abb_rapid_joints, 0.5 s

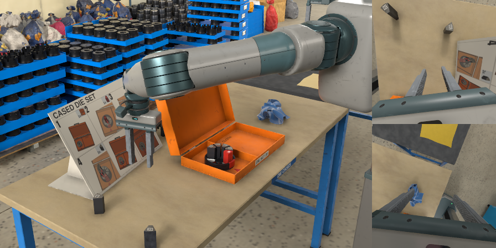R joints 114 79 -98 112 -80 102 -76, 469 -499 1160, 0 0 -100, -94 -35 0, 128. L joints 92 80 -112 111 -97 71 -33, 462 517 918, 0 -1 -100, 90 44 0, 50. Torso joints 786. Base. Camera -526 1278 1589, 66 -63 -40, -69 -72 0
T_ROB_R: MoveAbsJ [113.6,79.1,-98.1,112.2,-80.3,102.1,-76.5], vmax, fine, tool0;
T_ROB_R: g_MoveTo 128.0;
T_ROB_L: MoveAbsJ [91.7,80.2,-112.1,110.5,-96.9,70.6,-32.7], vmax, fine, tool0;
T_ROB_L: g_MoveTo 49.9;
Set_torso [786.4];
Set_base [0.0,0.0,0.0];

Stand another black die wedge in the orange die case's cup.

T_ROB_R: MoveAbsJ [113.4,79.1,-98.1,112.2,-80.4,102.0,-76.5], vmax, fine, tool0;
T_ROB_L: MoveAbsJ [90.7,82.6,-113.7,88.4,-89.6,67.0,-53.1], vmax, fine, tool0;
Set_torso [787.7];
